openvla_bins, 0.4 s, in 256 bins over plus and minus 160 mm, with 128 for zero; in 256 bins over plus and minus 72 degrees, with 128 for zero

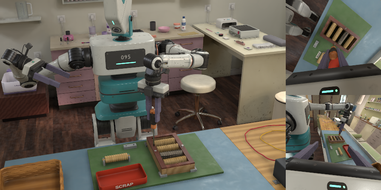R -370 -70 1546, 92 40 4, -11 35 -93, 128. L 46 100 1467, 2 91 42, 82 22 -52, 30. Base. Camera 927, -3 -91 -42

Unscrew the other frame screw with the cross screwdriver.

128 128 128 128 128 128 255 129 128 128 130 199 161 0 128 128 128
